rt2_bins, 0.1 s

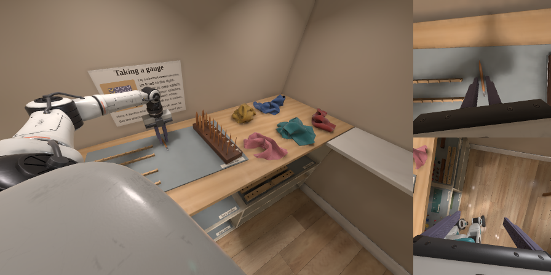R 274 -280 331, 15 3 -99, -29 -95 -8, 128. L 385 606 36, 0 0 -100, 96 -30 0, 21. Base. Head 42 41. Camera 132 57 545, 56 51 -66, 67 -74 0

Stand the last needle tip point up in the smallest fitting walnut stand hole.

0 128 128 128 128 128 128 0 128 128 125 128 128 128 214 128 128 128 128 128
